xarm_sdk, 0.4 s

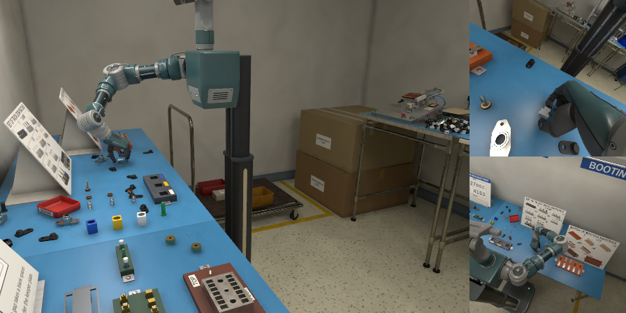R 400 -127 918, 0 -24 -97, -100 0 0, 19, tips 15 23 124, 15 71 125, 6 43 74, -10 41 66, -22 39 59. Base. Camera 543 1381 1389, -39 -87 -30, -91 41 1
arm.set_servo_cartesian([400.3, -126.8, 918.4, -179.9, -13.8, -90.2])
arm.set_gripper_position(172)
arm.move_thumb(14.9, 22.7, 124.2)
arm.move_index(15.3, 70.7, 125.3)
arm.move_middle(6.5, 43.4, 74.1)
arm.move_ring(-9.8, 40.7, 65.5)
arm.move_little(-21.7, 39.0, 59.4)
base.move(0.0, 0.0, 0.0)

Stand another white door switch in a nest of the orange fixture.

arm.set_servo_cartesian([399.7, -126.8, 918.1, -179.8, -13.7, -90.3])
arm.set_gripper_position(139)
arm.move_thumb(14.9, 26.2, 124.2)
arm.move_index(15.3, 67.2, 125.3)
arm.move_middle(6.2, 43.6, 73.4)
arm.move_ring(-9.8, 40.6, 65.0)
arm.move_little(-21.5, 39.0, 59.5)
base.move(0.1, 0.0, 0.0)
